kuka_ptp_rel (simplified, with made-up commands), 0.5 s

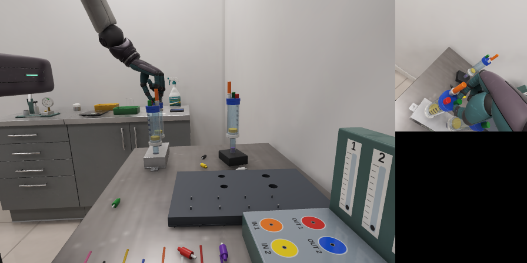R joints -69 39 5 109 -81 37 128, 292 439 221, 5 1 -100, 96 26 5, 4, tips 15 33 124, 16 60 125, 6 43 74, -10 40 65, -22 39 59. Torso joints 882. Base. Camera 594 -337 290, -19 95 -23, 98 19 -3

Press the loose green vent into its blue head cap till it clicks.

PTP_REL {A1 0.25, A2 -0.52, A3 0.18, A4 -0.05, A5 0.64, A6 0.12, A7 -0.93}
GRIP(0.0)
SET_thumb({thumb_x -0.1, thumb_y 4.0, thumb_z -0.2})
SET_index({index_x 0.0, index_y -2.8, index_z -1.2})
SET_middle({middle_x 0.1, middle_y -0.1, middle_z -2.5})
SET_ring({ring_x 0.1, ring_y 0.2, ring_z -1.6})
SET_little({little_x 0.4, little_y 0.2, little_z -1.7})
